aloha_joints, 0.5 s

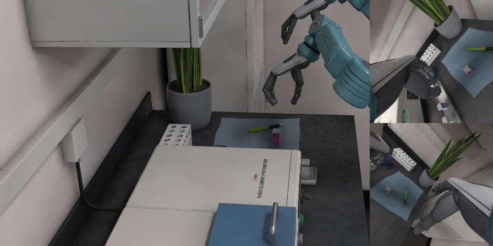R joints 153 34 -82 103 -83 100 -111, 515 -127 284, 0 0 -100, 100 0 0, 96, tips 15 -12 123, 21 106 124, 4 106 125. L joints 145 27 -91 105 85 -96 72, 562 105 184, -1 17 -98, -100 0 1, 38, tips 16 -23 124, 21 -74 125, 4 -78 125. Torso joints 88. Camera 489 1709 872, 20 -88 -42, -98 -19 -6
[2.528, 0.472, -1.596, 1.835, 1.476, -1.673, 1.262, 0.40, 0.016, -0.023, 0.124, 0.021, -0.074, 0.125, 0.004, -0.078, 0.125, 2.677, 0.599, -1.424, 1.790, -1.453, 1.748, -1.934, 1.00, 0.015, -0.012, 0.123, 0.021, 0.106, 0.124, 0.004, 0.106, 0.125, 0.088]

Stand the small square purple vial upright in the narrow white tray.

[2.404, 0.179, -1.714, 1.667, 1.343, -1.620, 1.361, 0.46, 0.015, -0.017, 0.124, 0.021, -0.076, 0.125, 0.004, -0.077, 0.125, 2.683, 0.597, -1.421, 1.786, -1.450, 1.752, -1.935, 1.00, 0.015, -0.012, 0.123, 0.021, 0.106, 0.124, 0.004, 0.106, 0.125, 0.086]
